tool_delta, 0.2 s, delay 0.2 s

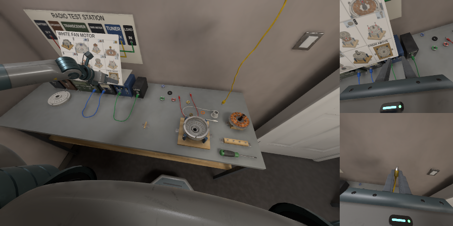R 339 43 482, 14 50 86, 99 0 -16, 15. L -359 462 585, 21 75 63, 95 0 -33, 37. Base. Camera 662, 0 81 59, 100 0 0

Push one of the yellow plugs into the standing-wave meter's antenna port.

R523500486500500500485 L500500500 B500500500
